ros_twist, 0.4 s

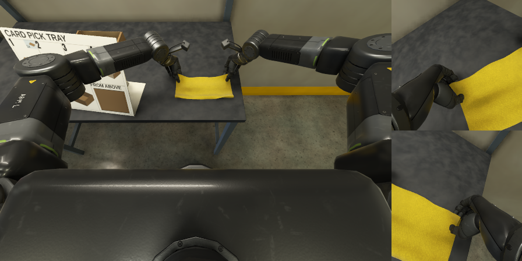R 586 -155 27, -24 21 -95, 97 0 -24, 26, tips 15 26 124, 21 67 125, 4 67 125, -13 68 122, -28 70 109. L 578 85 27, -24 -21 -95, -97 0 24, 26, tips 15 -27 124, 21 -67 125, 4 -67 125, -13 -67 121, -28 -70 109. Base. Head 0 66. Camera 62 0 575, 39 0 -92, 0 -100 0

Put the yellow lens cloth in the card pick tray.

right_twist: {linear: {x: 0.004, y: -0.001, z: 0.030}, angular: {x: 0.00, y: -0.06, z: 0.00}}
right_gripper: {position: 0.038}
right_thumb: {thumb_x: 0.000, thumb_y: -0.014, thumb_z: 0.000}
right_index: {index_x: 0.000, index_y: 0.015, index_z: 0.000}
right_middle: {middle_x: 0.000, middle_y: 0.012, middle_z: 0.000}
right_ring: {ring_x: 0.000, ring_y: 0.014, ring_z: -0.002}
right_little: {little_x: 0.000, little_y: 0.013, little_z: 0.000}
left_twist: {linear: {x: 0.003, y: 0.001, z: 0.031}, angular: {x: 0.00, y: -0.06, z: 0.00}}
left_gripper: {position: 0.037}
left_thumb: {thumb_x: 0.000, thumb_y: 0.013, thumb_z: 0.000}
left_index: {index_x: 0.000, index_y: -0.014, index_z: 0.000}
left_middle: {middle_x: 0.000, middle_y: -0.013, middle_z: 0.000}
left_ring: {ring_x: 0.000, ring_y: -0.014, ring_z: 0.000}
left_little: {little_x: 0.000, little_y: -0.014, little_z: 0.000}
cmd_vel: {linear: {x: 0.000, y: 0.000}, angular: {z: 0.000}}
head: {pan: 0.00, tilt: 0.00}
